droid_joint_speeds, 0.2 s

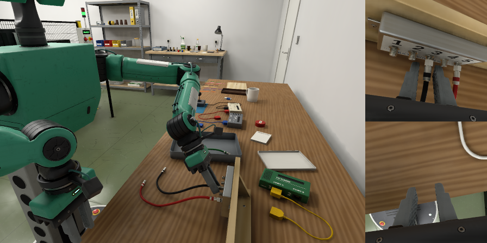R joints 114 69 -122 137 -96 76 -110, 406 -299 126, 9 0 -100, -5 -100 0, 26. L joints 84 20 -101 100 44 -60 -79, 651 -40 79, 58 -26 -77, -1 -95 31, 21. Torso joints 600. Base. Camera 694 -524 511, -26 87 -41, 96 29 0

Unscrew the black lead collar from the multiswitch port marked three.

[0.00, 0.00, 0.00, 0.00, 0.00, 0.00, 0.01, 0.76, 0.45, -0.96, -0.51, -0.65, 0.64, -1.43, -0.80, 0.81, 0.000, 0.000, 0.000, 0.00]
